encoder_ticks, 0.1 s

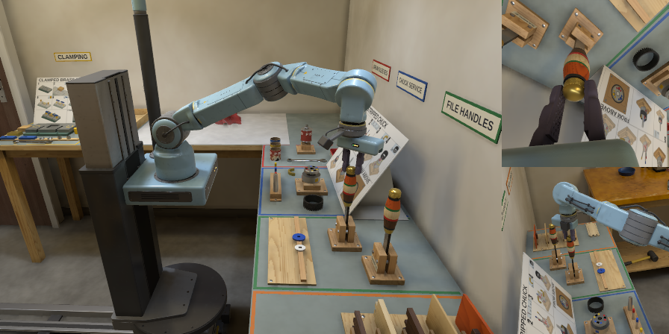R joints 5 63 -71 58 -88 -109 106, 614 -332 231, -1 -1 -100, -77 63 0, 24. Torso joints 515. Base. Camera 419 -1148 592, -6 91 -41, 100 6 -2
2107,2760,1236,2711,1044,803,3249,24,515,0,0,2048

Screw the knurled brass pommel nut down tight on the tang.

2107,2761,1239,2705,1042,805,3519,14,514,0,0,2048
